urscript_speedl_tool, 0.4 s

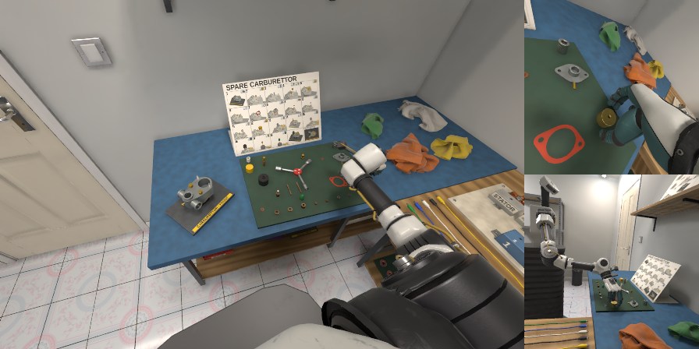R 393 658 556, 3 100 3, 69 -4 72, 50, tips 15 14 124, 24 79 125, 6 79 125, -10 40 66, -22 39 59. Base. Head -26 49. Camera 694, 0 76 65, 100 0 0

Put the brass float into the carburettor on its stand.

speedl(in_tool([0.000, 0.000, 0.000, 0.00, 0.00, 0.00]), a=5)
rq_move(150)
set_thumb([0.000, 0.012, 0.000])
set_index([0.000, -0.011, -0.001])
set_middle([0.000, -0.013, 0.000])
set_ring([0.000, 0.000, 0.000])
set_little([0.000, 0.000, 0.000])
set_base([0.000, 0.000, 0.000])
set_head([0.00, 0.00])
